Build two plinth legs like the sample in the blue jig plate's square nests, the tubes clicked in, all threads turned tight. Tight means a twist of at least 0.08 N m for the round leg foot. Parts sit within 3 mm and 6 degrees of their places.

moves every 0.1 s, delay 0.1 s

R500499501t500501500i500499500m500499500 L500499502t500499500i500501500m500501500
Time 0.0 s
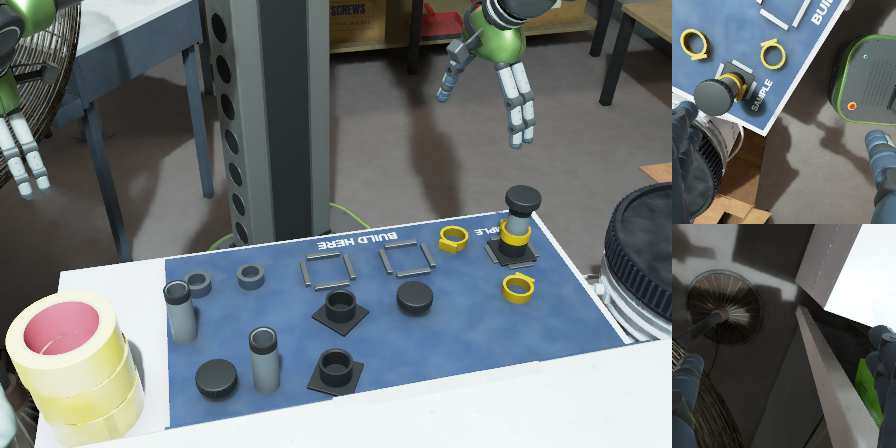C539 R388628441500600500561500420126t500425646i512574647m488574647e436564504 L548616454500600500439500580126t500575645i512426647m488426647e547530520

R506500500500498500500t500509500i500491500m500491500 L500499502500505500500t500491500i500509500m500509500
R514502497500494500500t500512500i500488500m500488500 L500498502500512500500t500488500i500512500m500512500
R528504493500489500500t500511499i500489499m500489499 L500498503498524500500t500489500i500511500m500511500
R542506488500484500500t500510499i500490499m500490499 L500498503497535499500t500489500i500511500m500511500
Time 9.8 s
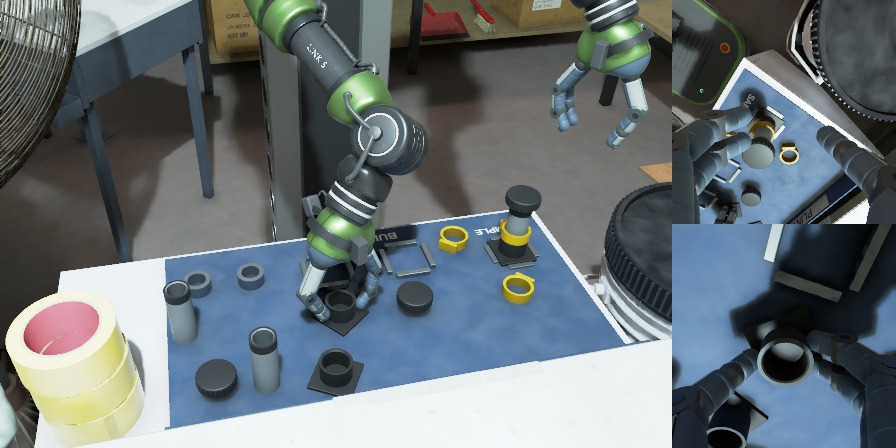C539 R499659404500600500581500558034t500474645i512525646m488525646e468562476 L585617447500600500569500428052t500535646i512466647m488466647e552567544

Rt500510497i500492498m500492498
Rt500511497i500492498m500492498
Rt500511497i500491498m500492498
hold
R500500500m500491498
hold
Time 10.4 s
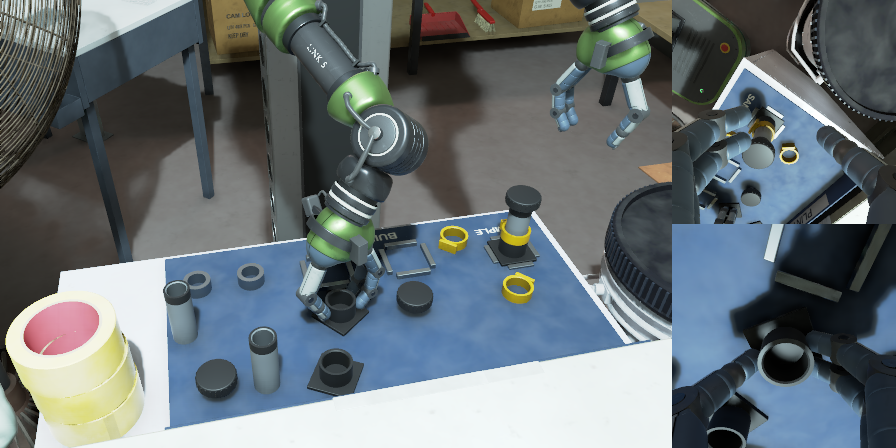C539 R499659404500600500581500558033t500475645i512525646m488525646e468562476 L585617447500600500569500428052t500535646i512466647m488466647e552567544

hold
hold
R499491501
R501482502500501500500
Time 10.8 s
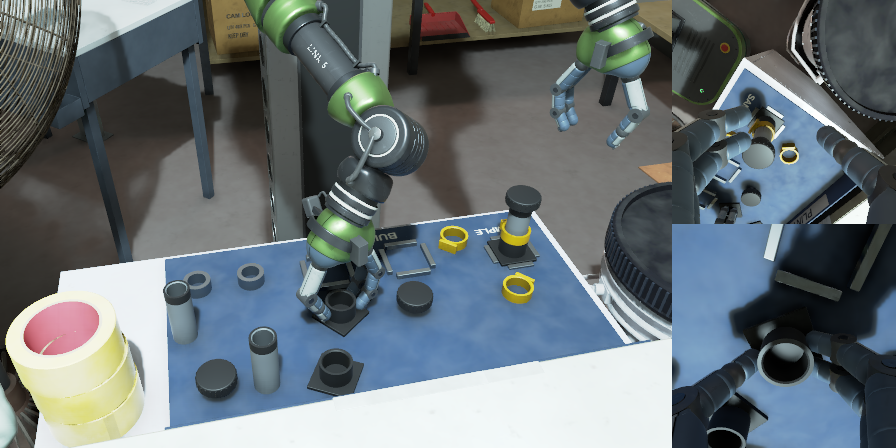C539 R499659404500600500581500558033t500475645i512525646m488525647e468562476 L585617447500600500569500428052t500535646i512466647m488466647e552567544

R507472510500506500500
R516468521500513500500
R527474533500522500500
R535484542501528500500
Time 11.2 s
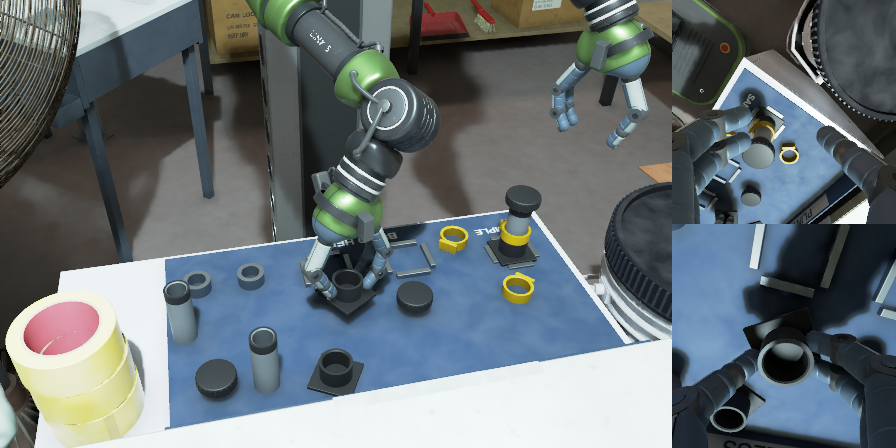C539 R504649409500600499588500548033t500475645i512525646m488524647e467564480 L585617447500600500569500428052t500535646i512466647m488466647e552567544

R540493547501532500500
R542497548501533500500
R538504546501531500500
R533510540501527500500
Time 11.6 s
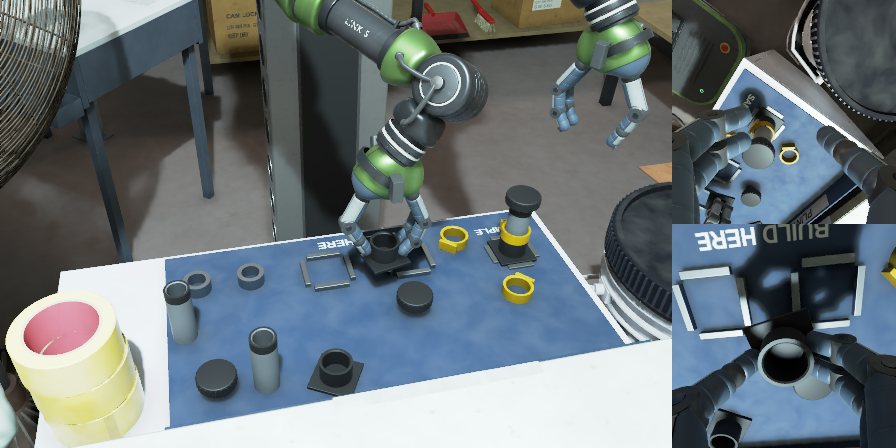C539 R518648424500600499599500513033t500475645i512525646m488524647e474562480 L586617447500600500569500428052t500535646i512466647m488466647e552567544

R522517528501519500500
R512520515
R504515506
hold
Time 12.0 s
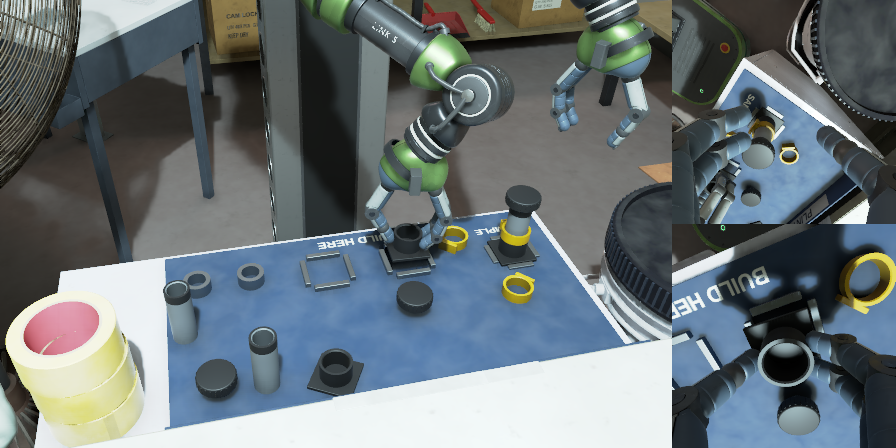C539 R524654432500600500600500496033t500475645i512525646m488524647e480559478 L586617447500600500569500428052t500535646i512466647m488466647e552567544

hold
R499500501500500499500
hold
hold
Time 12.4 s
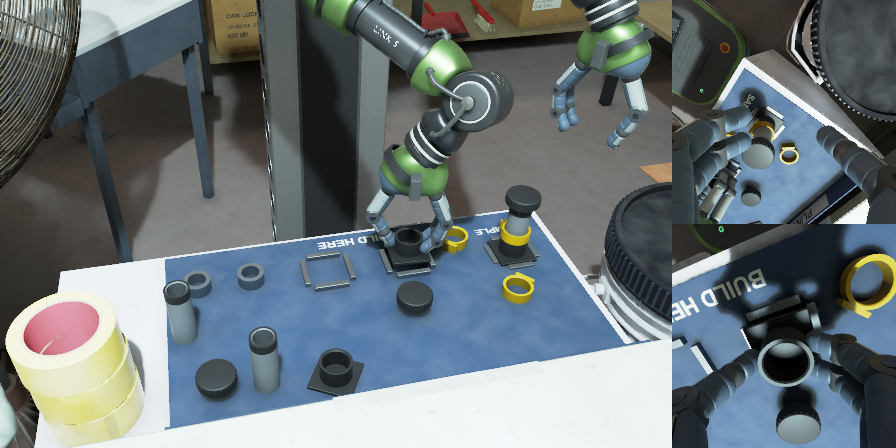C539 R524654432501600500600499496033t500475645i512525646m488524647e480559478 L585617447500600500569500428052t500535646i512466647m488466647e552567544

hold
R500503501500498500500
R500507501500496499500
R500509501500496499500
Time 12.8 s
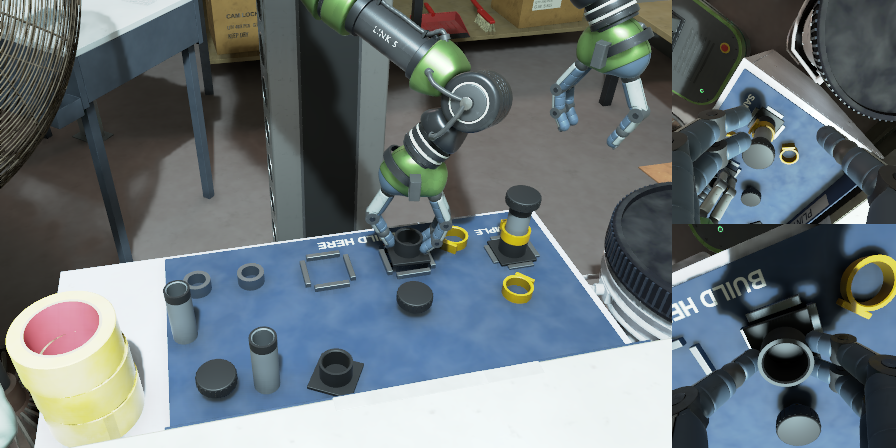C539 R524655432501600500600499498033t500475645i512525646m488524647e480559478 L585617447499600500569500428052t500535646i512466647m488466647e552567544

R499508501
R499508501500499500500
R499507501
R499505500
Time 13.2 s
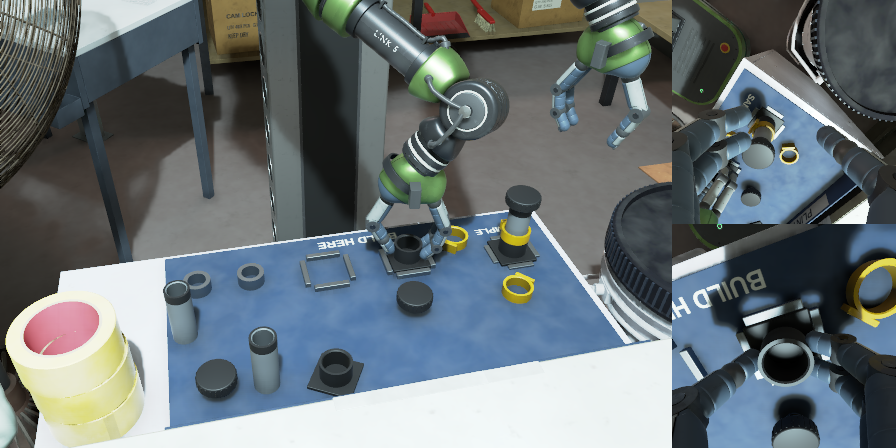C539 R524659432501600500600499500033t500475645i512525646m488524647e482558477 L585617447500600500569500428052t500535646i512466647m488466647e552567544

hold
hold
R499500501
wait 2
Rt500505499i500496499m500496499
R499501501t500501500i500499500m500499500
Rt500498500i500502500m500502500
Rt500497500i500503500m500503500
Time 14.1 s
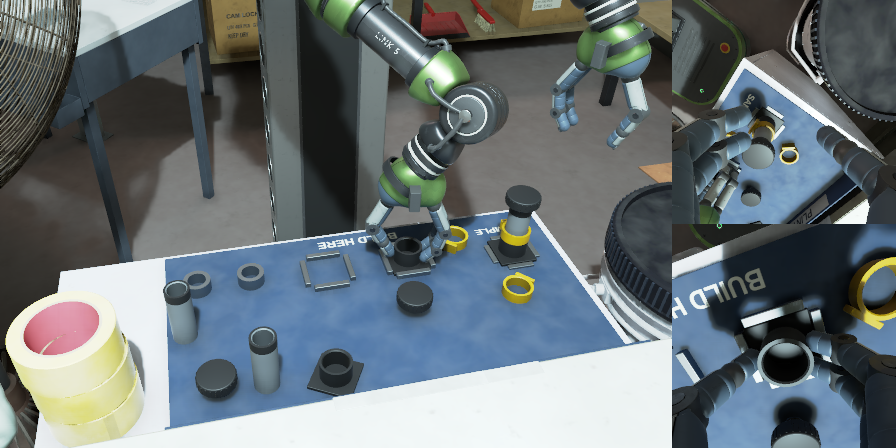C539 R524659432501600500600499500035t500473645i512526647m488525647e482558476 L586617447499600500569500428052t500535646i512466647m488466647e552567544

Rt500496500i500504500m500504500
Rt500492500i500507500m500507500
Rt500491500
Rt500491500
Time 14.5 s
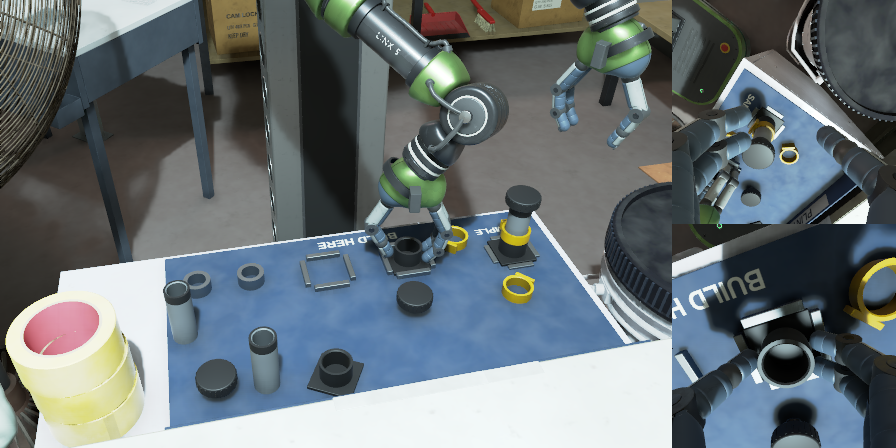C539 R524659432501600500600499500045t500469645i512531647m488531647e483558476 L586617447499600500569500428052t500535646i512466647m488466647e552567544

Rt500493500i500502500
Rt500498500m500502500
Rt500502500i500501500m500502500
R500500500m500502500
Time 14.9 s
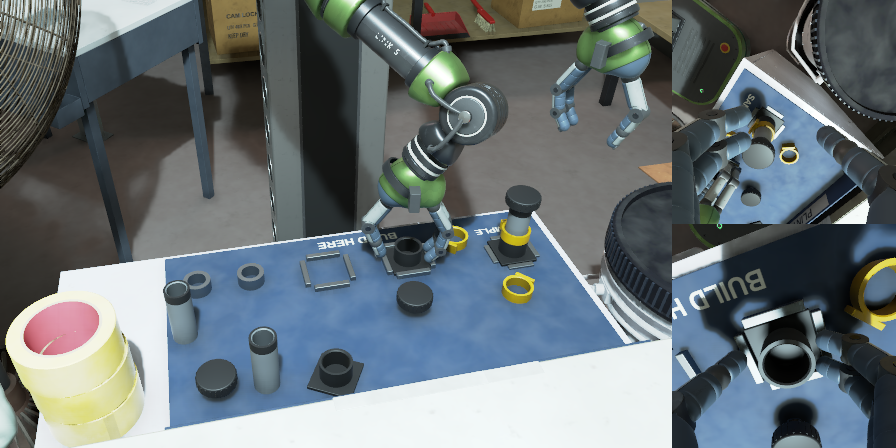C539 R524659432501600500600499500054t500462645i512533647m488533646e482558476 L585617447500600500569500428052t500535646i512466647m488466647e552567544

R500495500i500501500m500502500
R500486500i500502500
R498474497500498500500i500501500m500501500
R494462491500494500500
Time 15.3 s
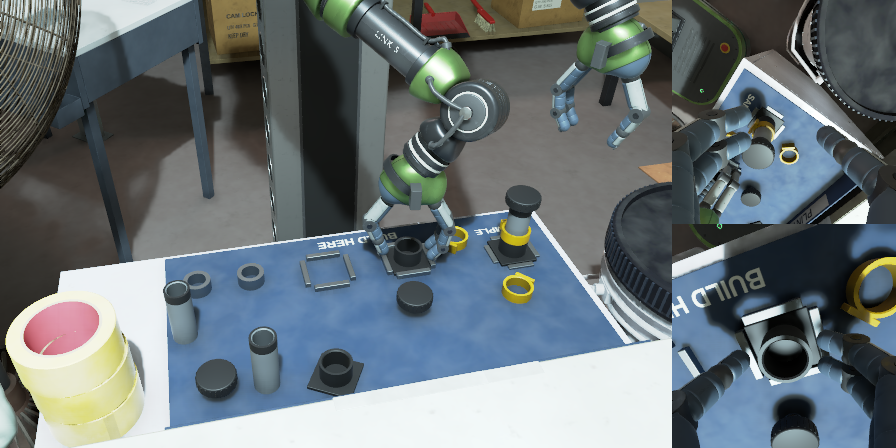C539 R524656431501600500600499500053t500464645i512534646m488535646e480559478 L586617447499600500569500428052t500535646i512466647m488466647e552567544

R487462479500487500500m500499500
R480472463500478500500
R475485451499471500500
R472494444499467501500
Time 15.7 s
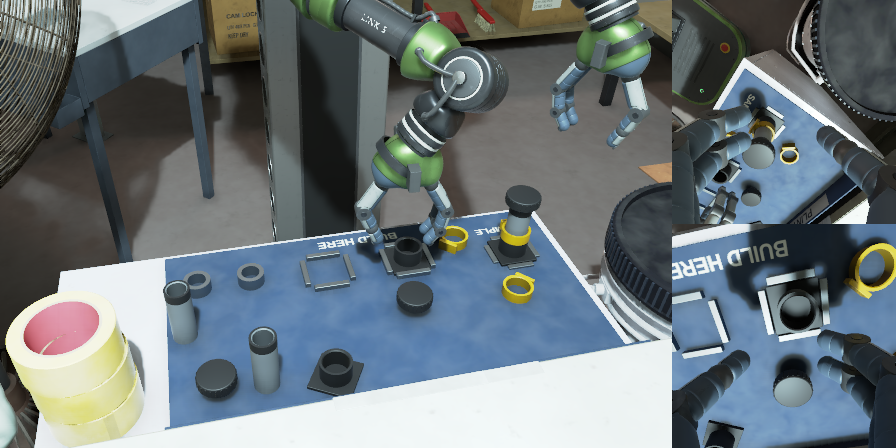C539 R519646421502600501598498522053t500464645i512534646m488534646e474561479 L585617447499600500569500428052t500535646i512466647m488466647e552567544

R471497442499466501500
R471498441499466501500
R471498442499466500500
R471497442498466500500
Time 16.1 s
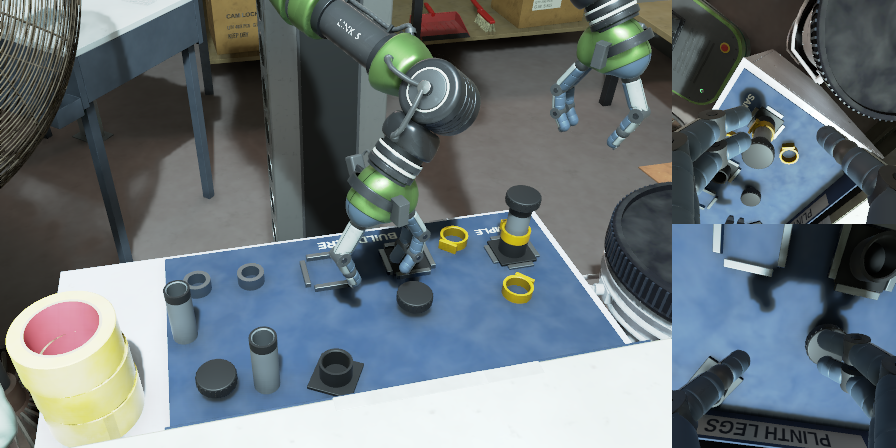C539 R509645401501600501582499558053t500464645i512534646m488534646e472561474 L585617447499600500569500428052t500535646i512466647m488466647e552567544

R472497443498466500500
R473498445498468500500
R477502454499473500500
R484509469499482500500
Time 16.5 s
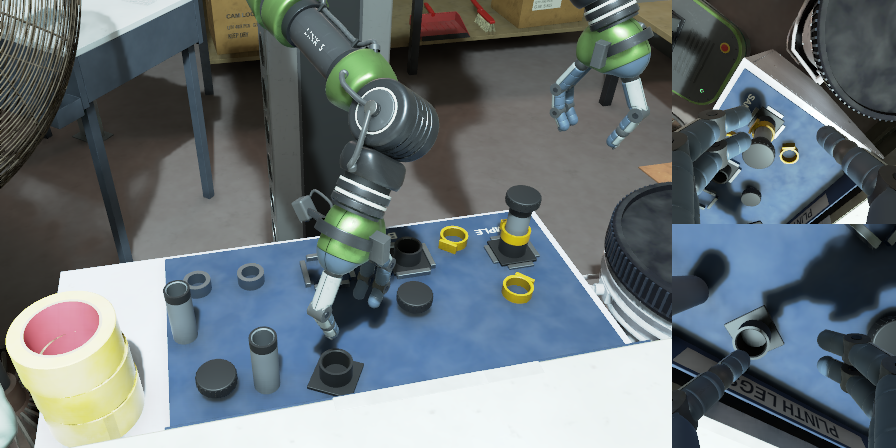C539 R500644382500600501555499584053t500464645i512534646m488534646e469559467 L585617447500600500569500428052t500535646i512466647m488466647e552567544

R492512484499490500500
R497509494
hold
hold
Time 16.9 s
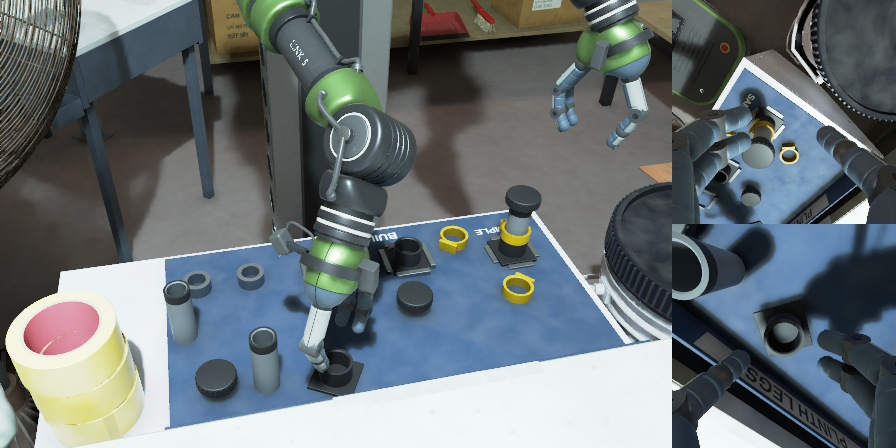C539 R498648378500600501547500588053t500464645i512534646m488534646e469557464 L585617447500600500569500428052t500535646i512466647m488466647e552567544

hold
hold
R499505501
R499512501
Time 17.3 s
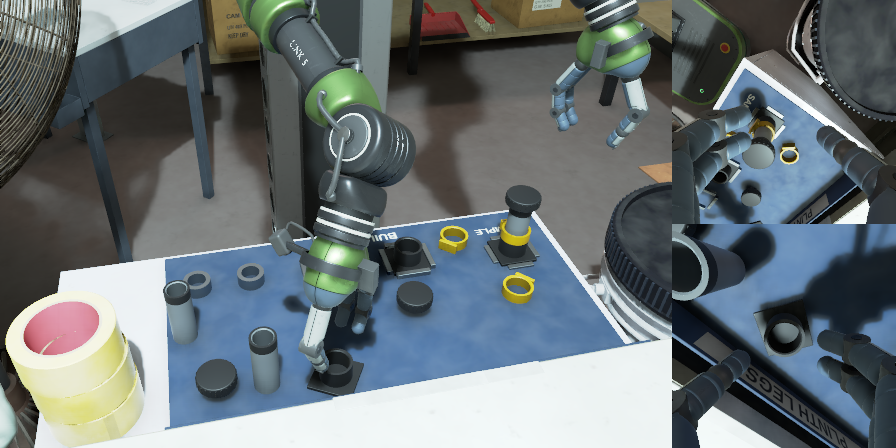C539 R498648378500600500547500588053t500464645i512534646m488534646e469557463 L585617447500600500569500428052t500535646i512466647m488466647e552567544

R499520500
R500525500t500504500i500496500m500496500
R500524500i500495500m500495500
R500519501t500505500i500495500m500495500
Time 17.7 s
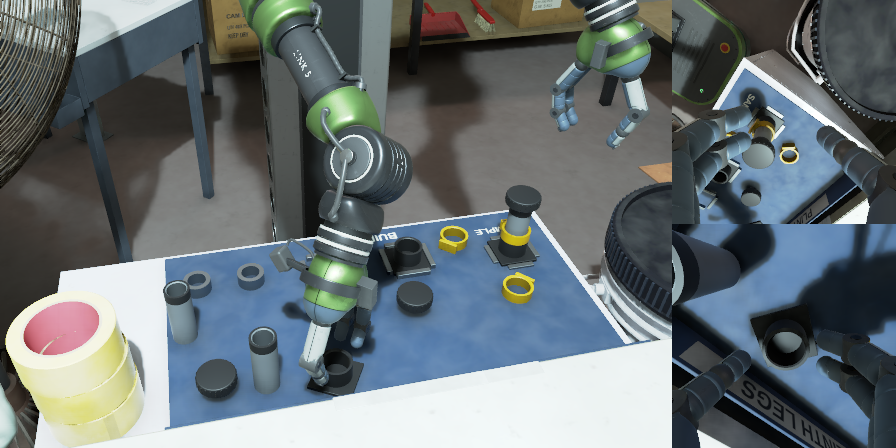C539 R498657378500600500548500588047t500467645i512531647m488530647e472553458 L585617447500600500569500428052t500535646i512466647m488466647e552567544

R499511501t500504500i500495500m500495500
R499505502t500504500i500495500m500495500
Rt500504500i500495500m500495500
Rt500504500i500495500m500495500
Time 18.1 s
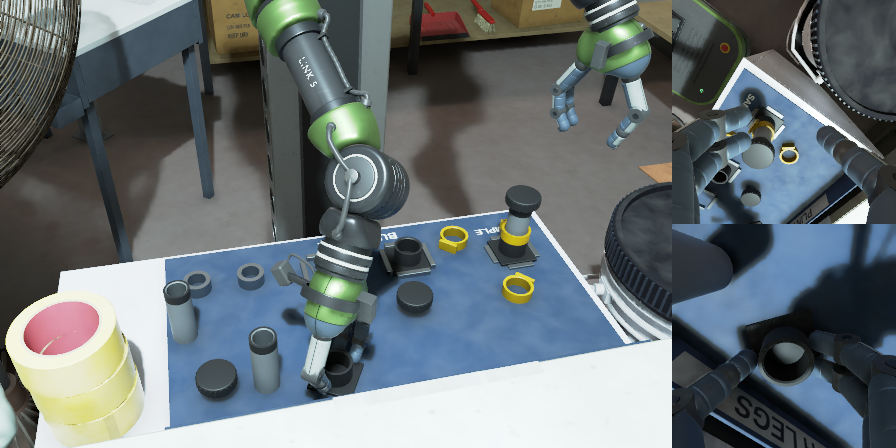C539 R498659378500600500548500588037t500471645i512526647m488526646e474551454 L585617447500600500569500428052t500535646i512466647m488466647e552567544

Rt500504500i500495500m500495500
Rt500501500i500499500m500499500
Rt500504499i500497499m500497499
Rt500509498i500494498m500494498
R499494501t500511497i500492498m500492498
R499484502500499500500
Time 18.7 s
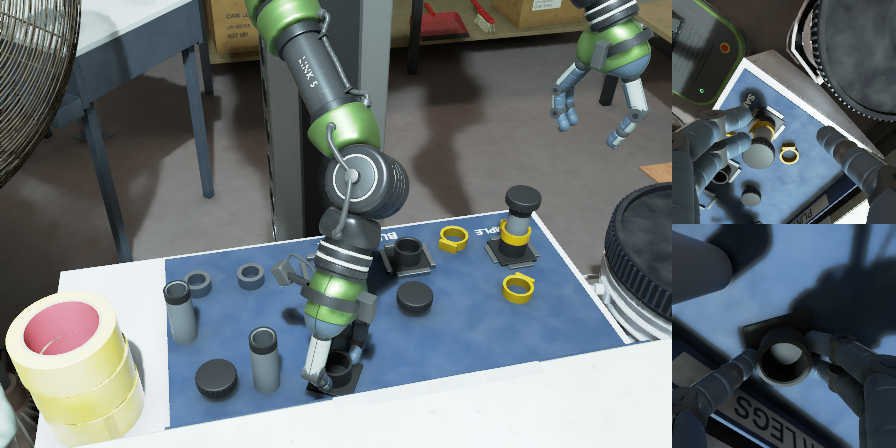C539 R498659378500600500547500588033t500473645i512524647m488524646e474551455 L585617447500600500569500428052t500535646i512466647m488466647e552567544

R499478513500496500500t500511497i500491498m500491498
R498479533500490500500
R496485553500484500500
R494491565500480500500
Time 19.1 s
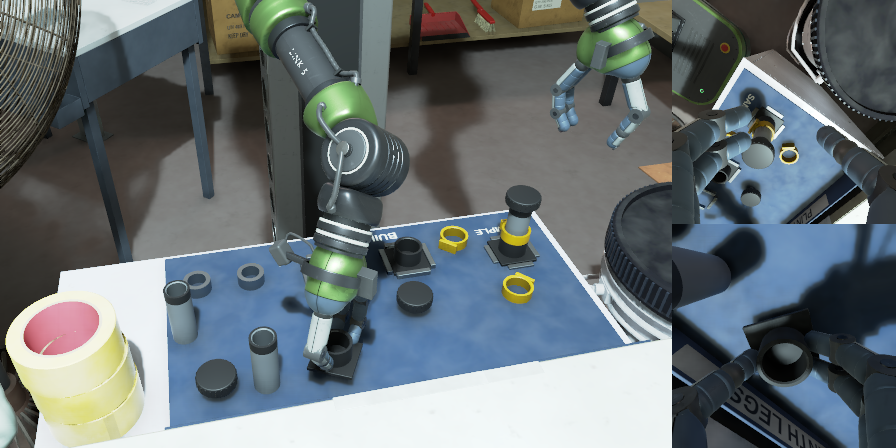C539 R498653386500600500539500592033t500474645i512524647m488523647e466561471 L585617447499600500569500428052t500535646i512466647m488466647e552567544

R494494569500478500500
R494496570500477500500
R495497569500477500500
R495498567500478500500
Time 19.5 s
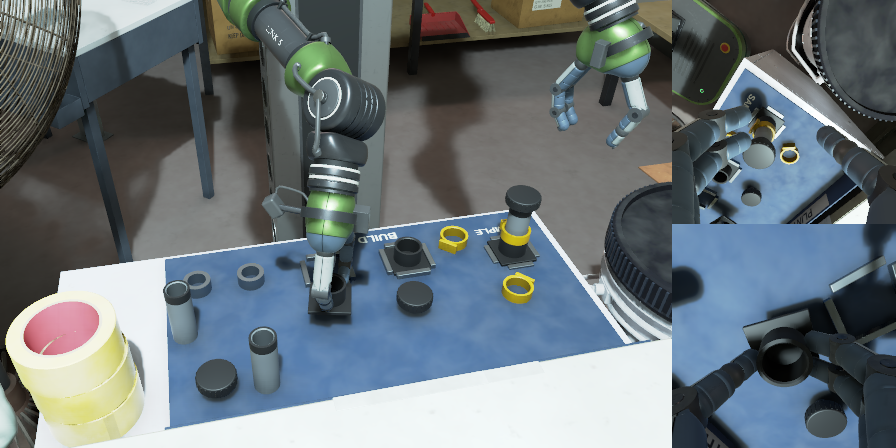C539 R496651409499600500514500599033t500474645i512524647m488523647e453568495 L585617447500600500569500428052t500535646i512466647m488466647e552567544

R496502556501482500500
R497509540501488500500
R498512522501493500500
R499510510
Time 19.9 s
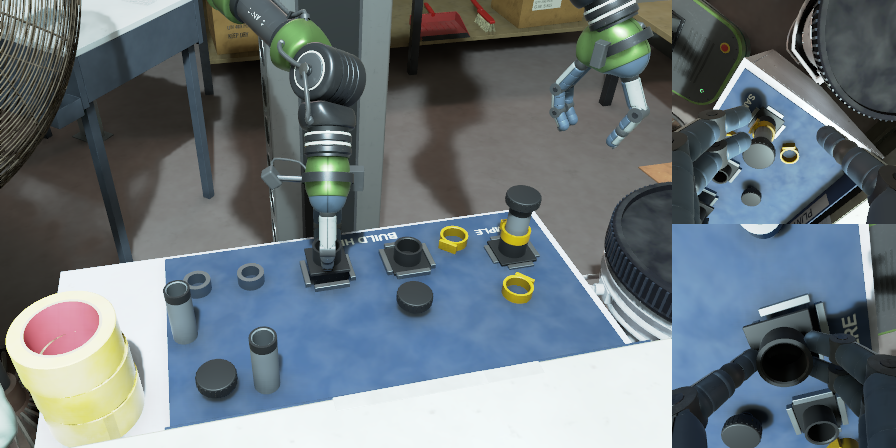C539 R495653425499600500497500600033t500474645i512524647m488523647e445568506 L585617447500600500569500428052t500535646i512466647m488466647e552567543

hold
hold
hold
hold
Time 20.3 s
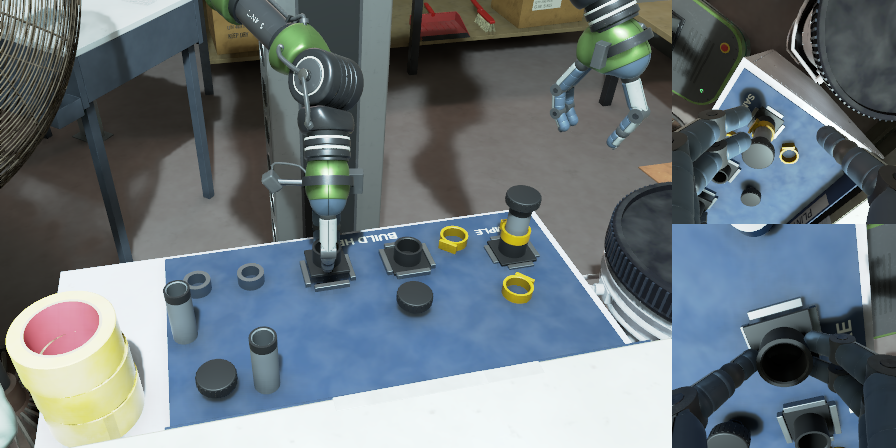C539 R495654425499600501496499600033t500474645i512524647m488523647e445568507 L585617447500600500569500428052t500535646i512466647m488466647e552567543

R500504501500501499500
R500508501500501498500
R500510501
R500509501
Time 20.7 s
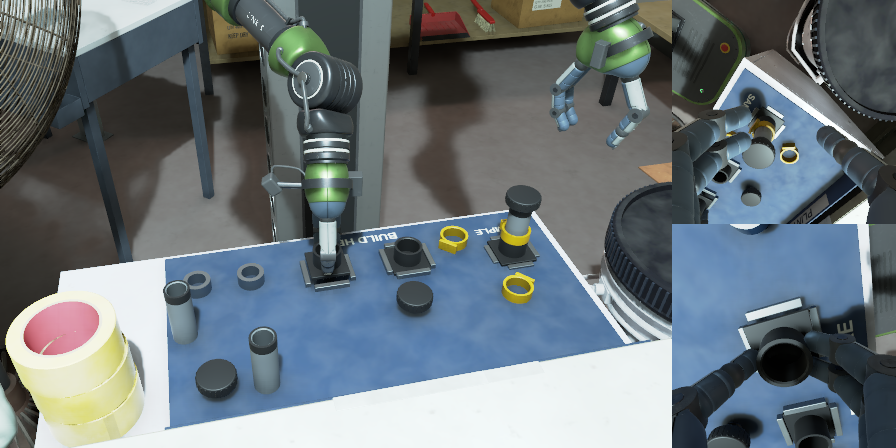C539 R495656425501600501497499600033t500474645i512524647m488523647e446568506 L585617447500600500569500428052t500535646i512466647m488466647e552567543

R500508500
R500507500
R500505501
R500502501
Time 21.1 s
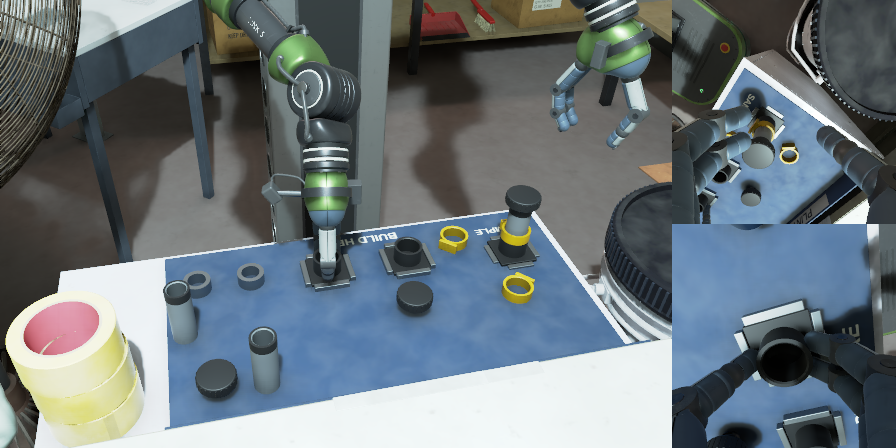C539 R495659425501600501497499600033t500474645i512524647m488523647e446568505 L585617447500600500569500428052t500535646i512466647m488466647e552567543

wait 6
R499501501t500505499i500495499m500495499
Rt500501500i500499500m500499500
Rt500499500i500502500m500502500
R499500501t500497500i500503500m500503500
R499491501t500496500i500504500m500504500
R498479500500502500500t500499500i500500499m500500499
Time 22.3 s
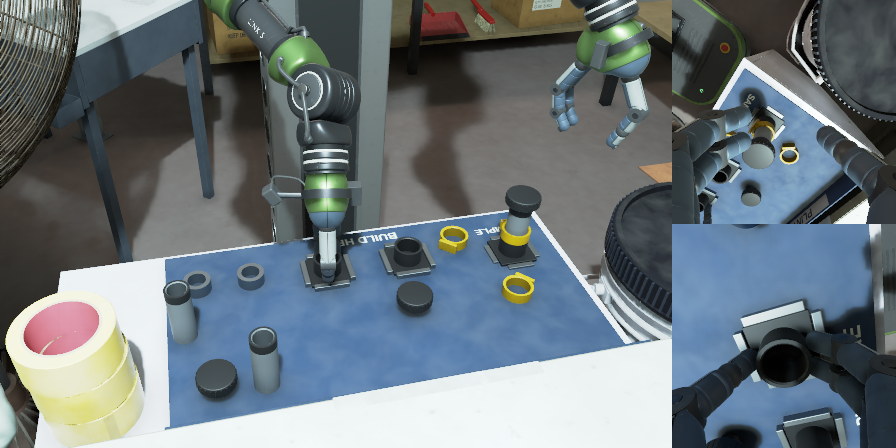C539 R495659425501600501497499600038t500471645i512526647m488526647e446568505 L585617447500600500569500428052t500535646i512466647m488466647e552567543

R489468493500510500500t500499500i500503500m500504500
R476463485500520500500m500503500
R461466476500532501500t500499500
R451471469500541501500
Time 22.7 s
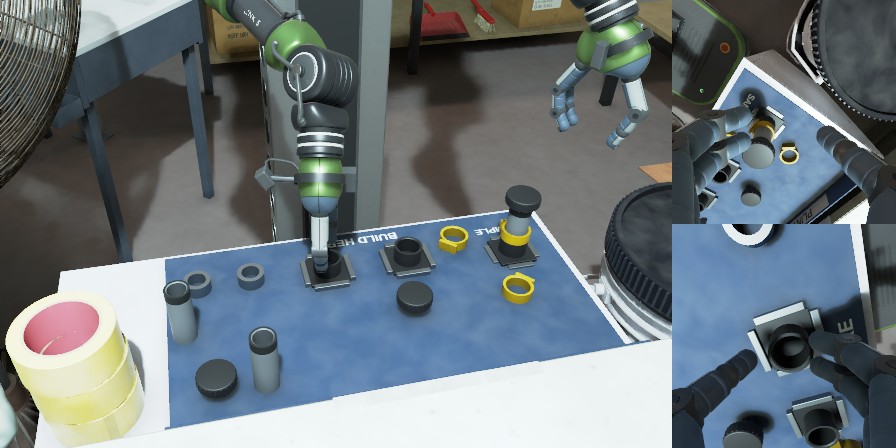C539 R490649422501600501511499599042t500470645i512529647m488529647e445568507 L585617447500600500569500428052t500535646i512466647m488466647e552567543

R445476464500546501500
R443477462500548501500
R443478462500549501500
R443478463500549502500
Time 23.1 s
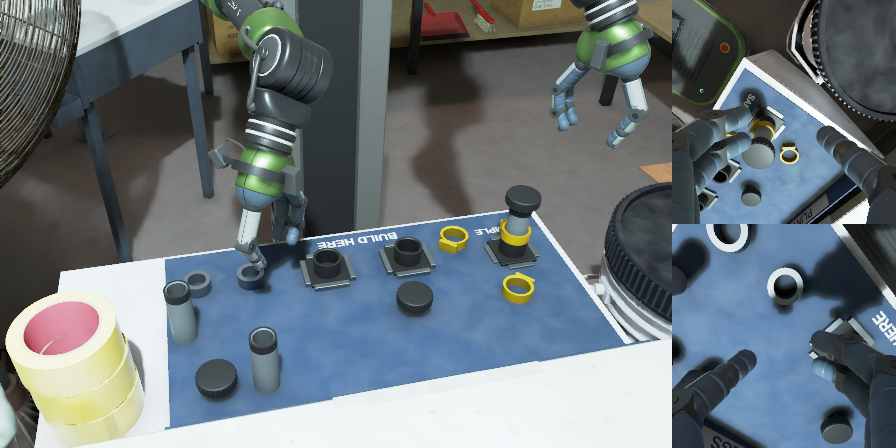C539 R472641410501600501559499581043t500469645i512529647m488530647e449568501 L585617447500600500569500428052t500535646i512466647m488466647e552567543

R444478464500548502500
R448480466500544502500
R460491474500534501500
R473502483500523501500
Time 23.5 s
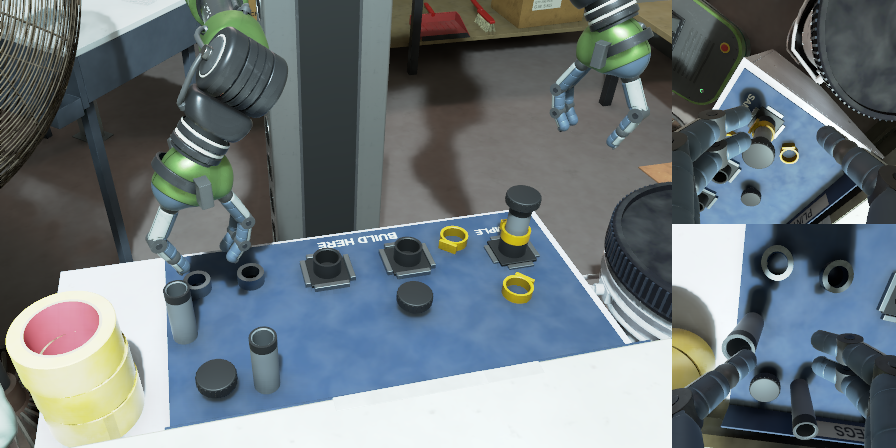C539 R454634398501600500592499538043t500469645i512529647m488530647e452567487 L585617447500600500569500428052t500535646i512466647m488466647e552567544

R486507492500512501500
hold
hold
hold
